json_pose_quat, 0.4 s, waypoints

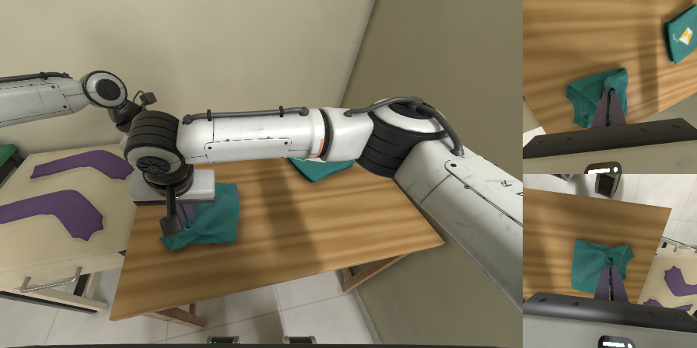R 377 173 136, 17 18 -97, -15 98 15, 4. L 499 193 135, 0 -38 -93, 14 -92 37, 5. Base. Head 0 49. Camera 148 0 542, 66 0 -75, 0 -100 0
{"right": {"position": [0.377, 0.173, 0.136], "rotation": [0.090, -0.070, 0.990, 0.082], "gripper": 0.004}, "left": {"position": [0.499, 0.193, 0.135], "rotation": [0.192, 0.979, 0.068, -0.014], "gripper": 0.005}, "base": [0.000, 0.000, 0.000], "head": [0.001, 0.851]}

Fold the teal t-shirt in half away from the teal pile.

{"right": {"position": [0.370, 0.215, 0.099], "rotation": [0.090, -0.074, 0.986, 0.118], "gripper": 0.000}, "left": {"position": [0.492, 0.237, 0.099], "rotation": [0.208, 0.976, 0.067, -0.014], "gripper": 0.007}}
